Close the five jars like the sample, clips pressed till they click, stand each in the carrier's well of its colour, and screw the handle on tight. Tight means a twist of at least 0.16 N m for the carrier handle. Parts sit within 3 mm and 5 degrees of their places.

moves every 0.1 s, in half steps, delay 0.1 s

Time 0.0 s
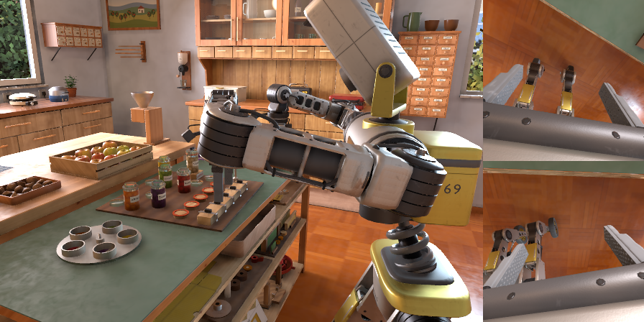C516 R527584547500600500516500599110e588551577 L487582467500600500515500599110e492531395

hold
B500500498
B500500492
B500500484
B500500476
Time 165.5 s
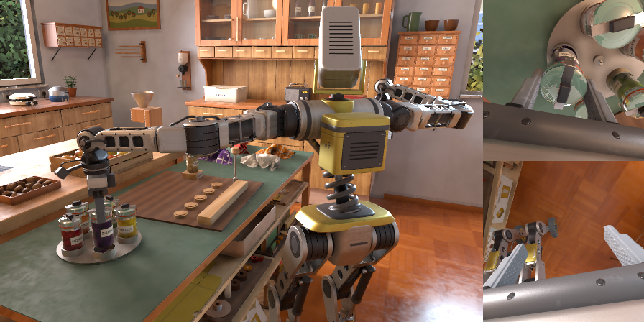C516 R641584632500600500596500528110e695552590 L401609485500600500463500593057e472549474

L500536502
L500524500
L500512500
hold
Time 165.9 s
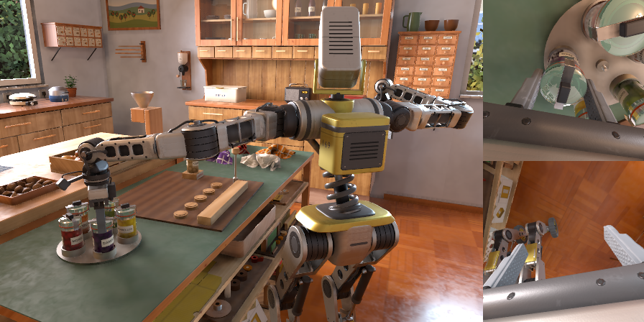C516 R641584632500600500596500528110e695552590 L401616486500600500463500593057e472551474

hold
L500500500500500500515
hold
hold
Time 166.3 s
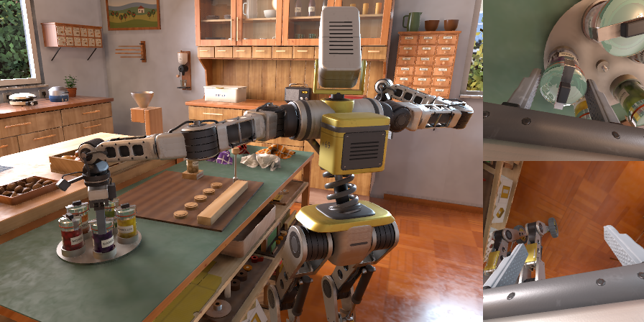C516 R641584632500600500596500528110e695552590 L401616486500600500463500593072e472551474

hold
hold
L500480500
L502452500
L507438509
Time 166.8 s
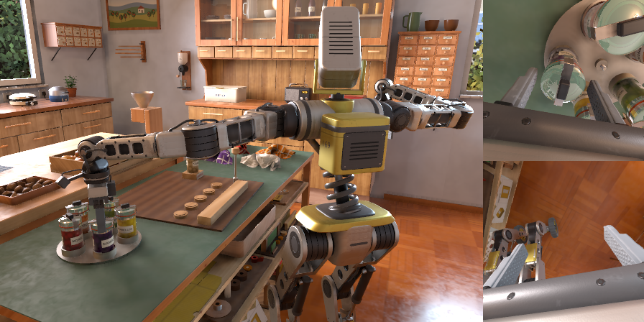C516 R641584632500600500596500528110e695552590 L401613486500600500463500593072e472551474

L514440523500500498478
L527458551
L543478578500500500500
L554488591e517500488
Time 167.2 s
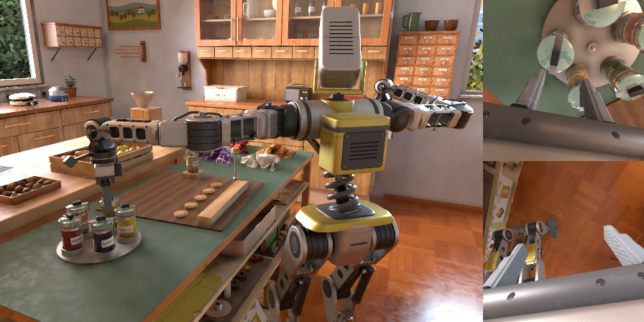C516 R641584632500600500596500528110e695552590 L406602494500600500463500593050e474546473

Re500492498 L556492594e504504496
L553492595
L553492597
L555492598
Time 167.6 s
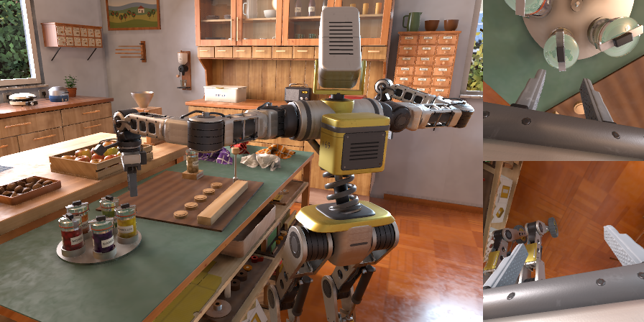C516 R641584632500600500596500528110e695551590 L418600515500600499463500593050e476546471

L555494598
L555494596e467504527
L555492596e465506529
L553492595e458506538
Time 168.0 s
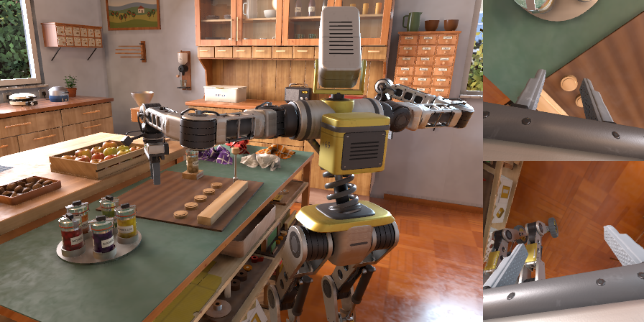C516 R641584632500600500596500528110e695551590 L430598536500600499463501593050e470545475

L553492595
L553492595
L555494596
L555492596
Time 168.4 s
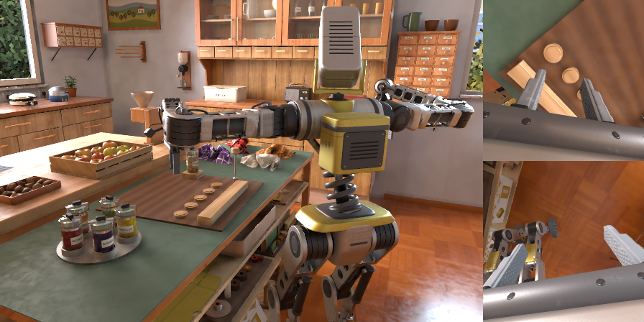C516 R641584632500600500596500528110e695551590 L443596560500600499463500593050e457546490

L555492596
L553492595
L553492595
L553492595
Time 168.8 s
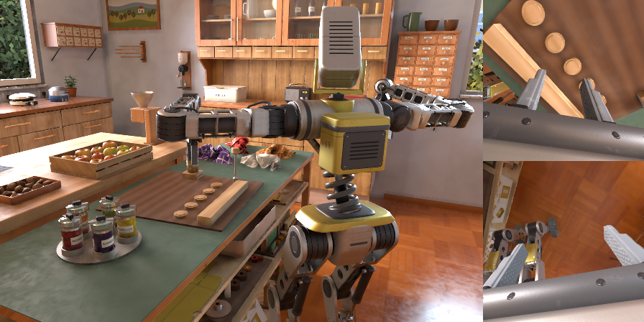C516 R641584632500600500596500528110e695551590 L454595579500600499463501593050e449547505

L553492595
L555492596
L555492596
L553492595e506502613
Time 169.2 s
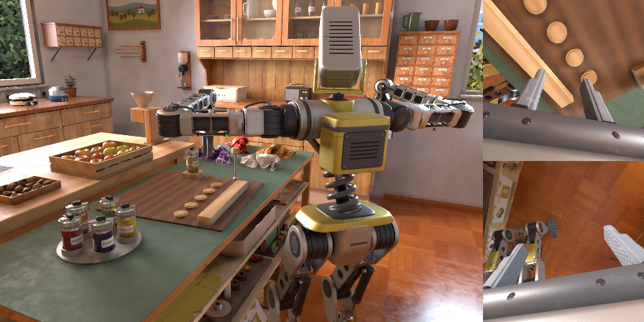C516 R641584632500600500596500528110e695551590 L466593600500600499463501593050e444549530

L553492595e516496610
L553492595e524496607
L553494595e533496601
L554494593
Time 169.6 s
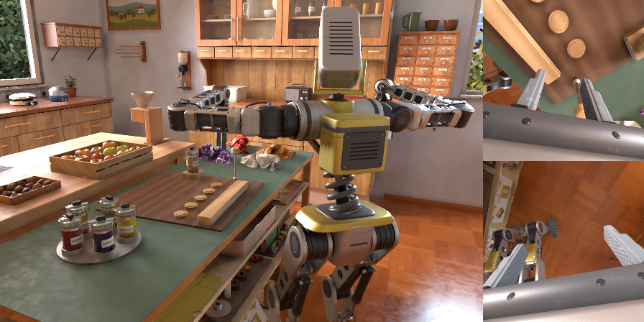C516 R641584632500600500596500528110e695551590 L480591624500600499463501593050e450549560

L552494591
L543500574
L531508553
L515508530
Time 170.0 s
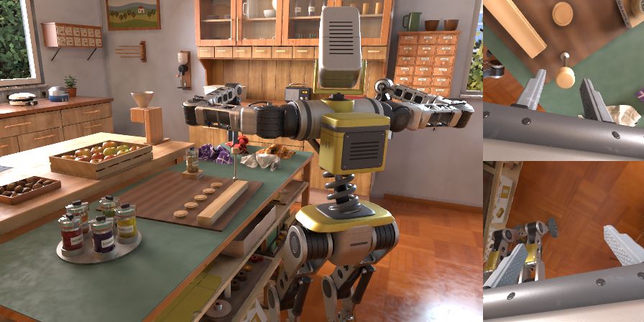C516 R641584632500600500596500528110e695551590 L489590639500600499463501593050e457548574

L505504511
L500502502
hold
hold
L500504498
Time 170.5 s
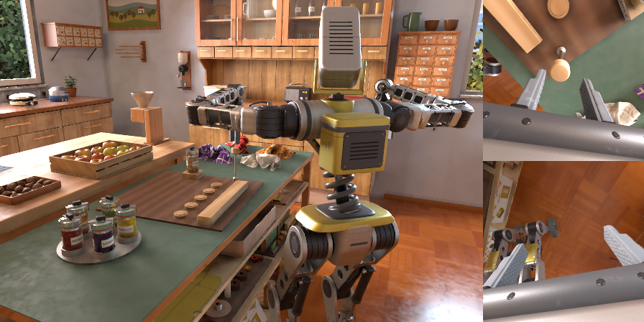C516 R641584632500600500596500528110e695551590 L490591642500600500463500593050e460549578

L504510496500502500500
L504518496
L502524496
L500524498
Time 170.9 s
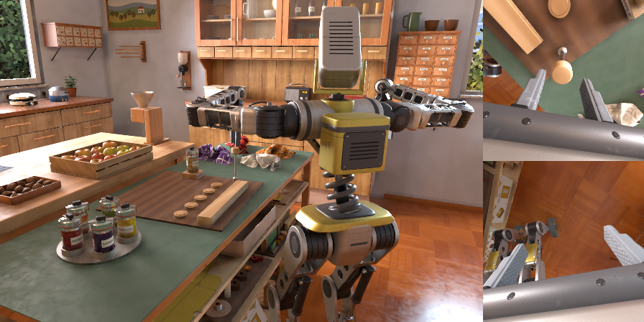C516 R641584632500600500596500528110e695551590 L491594641500600500464500593050e460550577

L500524500
L500530500
L500538500
L500536500
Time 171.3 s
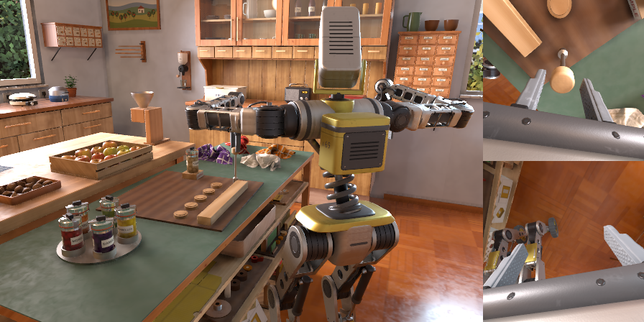C516 R641584632500600500596500528110e695551590 L491601641500600500464500593050e459553577

L500528500
L500516500
hold
hold
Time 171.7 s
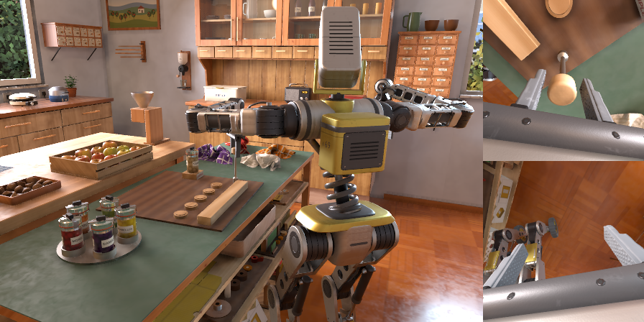C516 R641584632500600500596500528110e695551590 L491606641500600500464500593050e459556577

L500500500500500500470
hold
hold
hold
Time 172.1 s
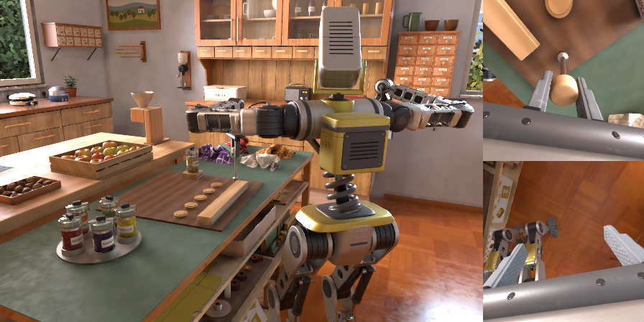C516 R641584632500600500596500528110e695551590 L491606641500600500464500593032e459556577

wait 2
L500484500
L500466500e498480500
L502450500e500474502
L500444500e502476504
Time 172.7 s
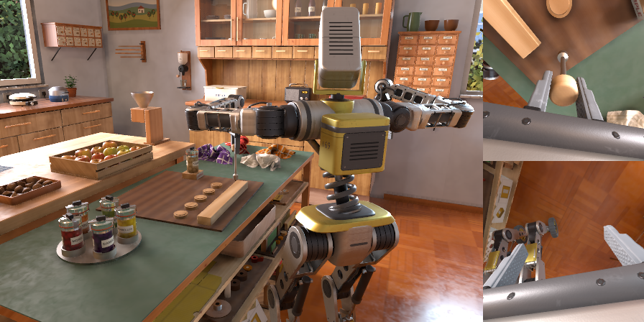C516 R641584632500600500596500528110e695551590 L491601641500600500464500593032e459554577

L500462500e500482500
L500486500
hold
hold
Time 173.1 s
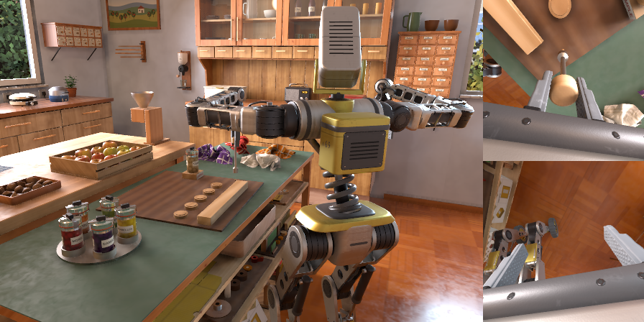C516 R641584632500600500596500528110e695551590 L491595641500600500464500593032e459550577

hold
hold
hold
L502500500
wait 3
L484496478500492500500
L466492455500482500500
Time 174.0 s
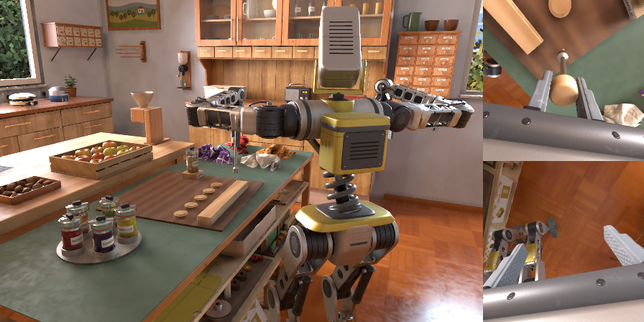C516 R641584632500600500596500528110e695551590 L491595641500600500464500593032e459550577

L450488433500472500500
L443486420500468500500
L440484414500466500500
L438484414498466500500
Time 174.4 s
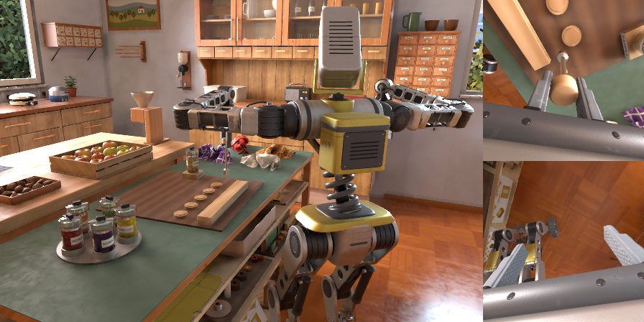C516 R641584632500600500596500528110e695551590 L479592625500600501444499583032e451550563

L438484414498466500500
L438484416500466500500
L438484414500466500500
L438484414498466500500
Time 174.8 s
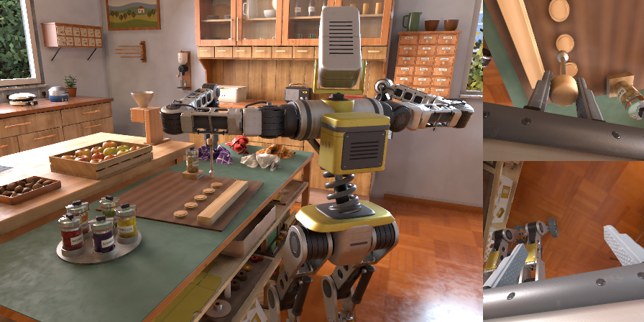C516 R641584632500600500596500528110e695551590 L466588606500600501425499566032e445549541

L440484414498466500500
L440484416500466500500
L438484416500466500500
L438484416498466500500
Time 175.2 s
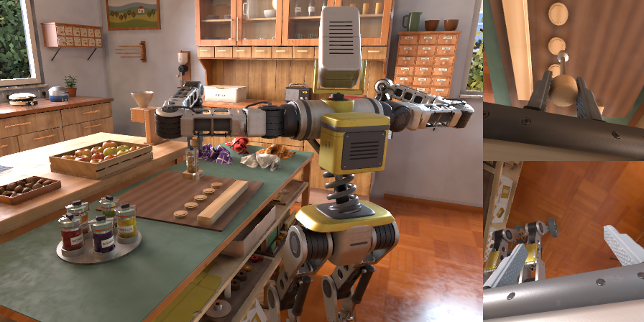C516 R641584632500600500596500528110e695551590 L452585587500600501410500544032e445548520

L438484416498466500500e521500424
L440484414500466500500e525506430
L440484414500466500500
L438484416498466500500
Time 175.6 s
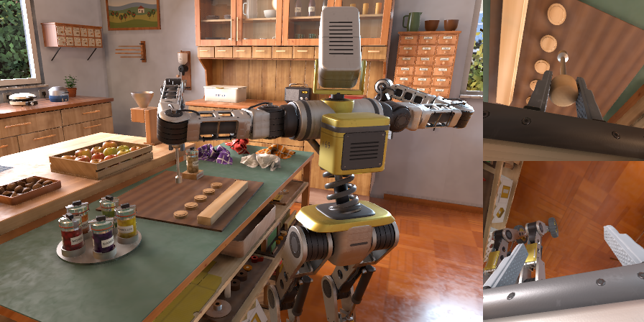C516 R641584632500600500596500528110e695551590 L438581568500600501402500518032e451548502

L438484416498466500500e531482449
L440484416500466502500e535462449
L440484414500468502500e536454453
L438484416500466500500e536448463
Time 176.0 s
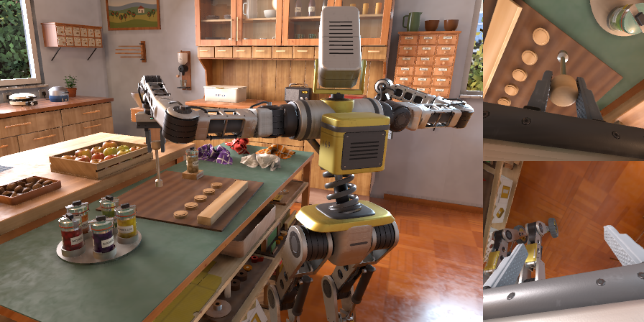C516 R641584632500600500596500528110e695551590 L425578549500600500400500492032e458544490

L438484416500466500500e532440475
L438484416500466502500e526452484
L438482416500466502500
L440484416500466500500
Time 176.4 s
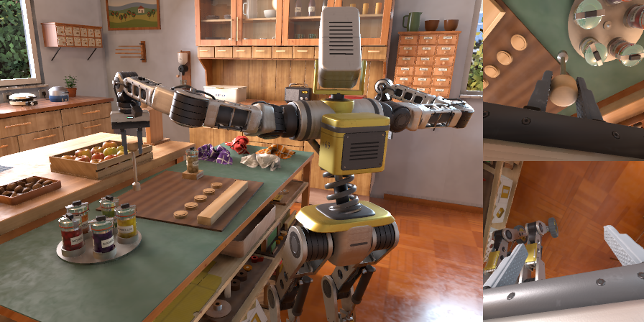C516 R641584632500600500596500528110e695551590 L411574530500600501406500466032e464532484

L441492418498468500500
L445506423498470502500
L454534437498474502500
L464564450498480500500
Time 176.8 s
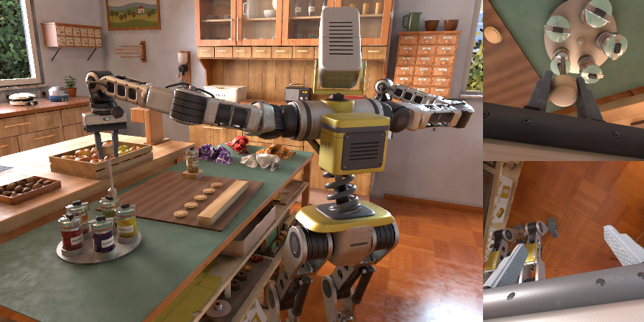C516 R641584632500600500596500528110e695551590 L398574512500600500417500445032e464531485

L471584463500486500500
L477586470500488500500
L484570478500490500500
L491550487
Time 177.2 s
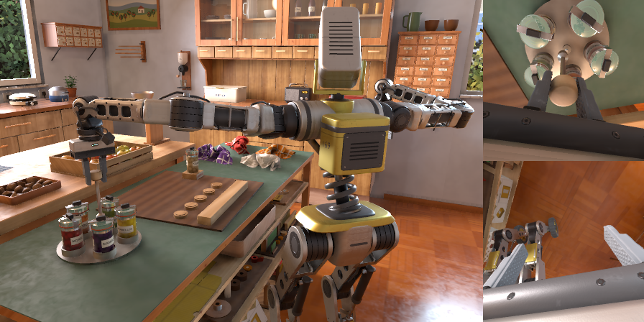C516 R641584632500600500596500528110e695551590 L392592504501600500423501436032e462536485

L497526494
L500508500
hold
hold
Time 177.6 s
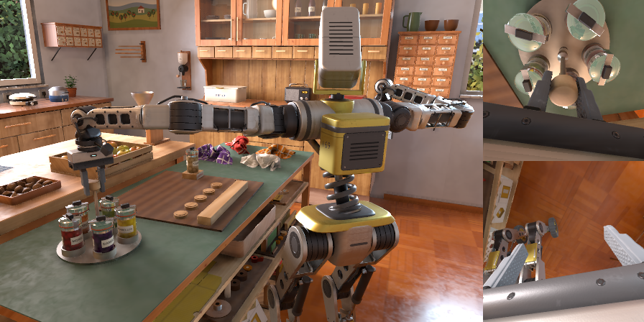C516 R641584632500600500596500528110e695551590 L391597503500600500424500435032e461538486

L500504498
L500510498
L498512498500498500500
L500512500
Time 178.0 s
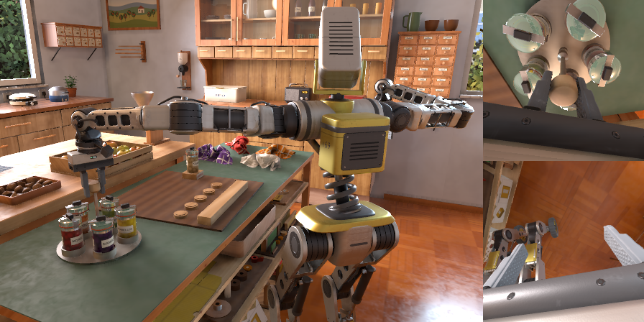C516 R641584632500600500596500528110e695551590 L391598503500600500424500435032e461538486

L500508500
hold
hold
L502506500
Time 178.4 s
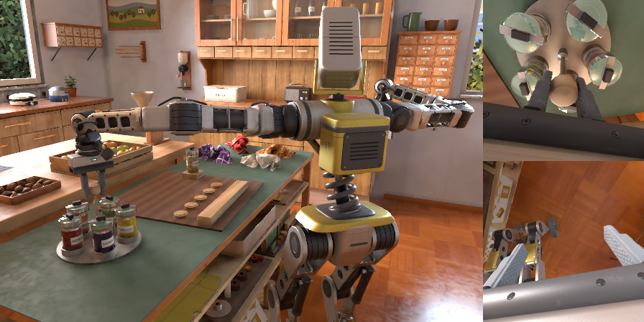C516 R641584632500600500596500528110e695551590 L391600503500600500425500434032e461539486

L502512502500500502500
L500510502
L500506500500508500500
L500506500500546500500
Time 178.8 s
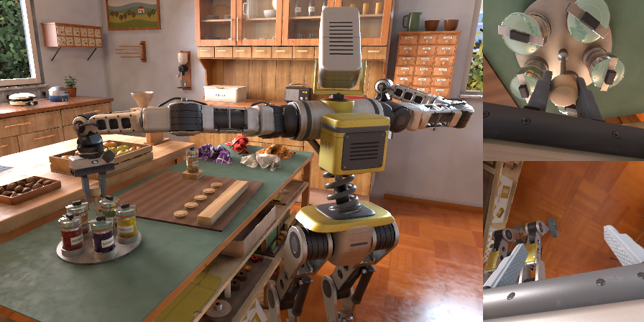C516 R641584632500600500596500528110e695551590 L391602503500600500424500435032e461539486

L498506500500586500500
L498506500500604500500
L500506500498608500500
L500506498498610500500
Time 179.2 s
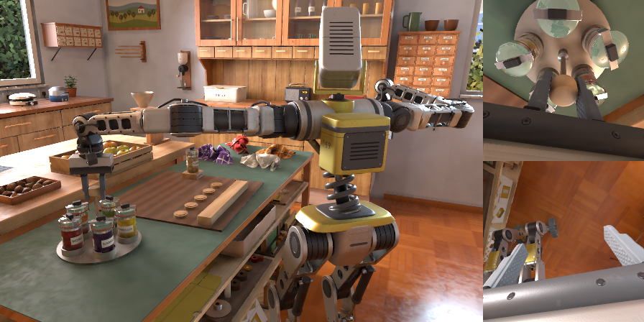C516 R641584632500600500596500528110e695551590 L391602503499600500400499492032e461540485

L500506498500610500500
L500506500498610500500
L500506500498610500500
L500504498500608498500
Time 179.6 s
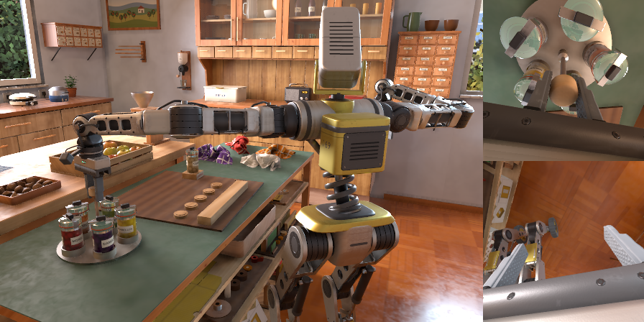C516 R641584632500600500596500528110e695551590 L391602503499600500427499568032e461541485

L500504498498608498500
L500504498498610500500
L500504498498610500500
L500504498498608500500
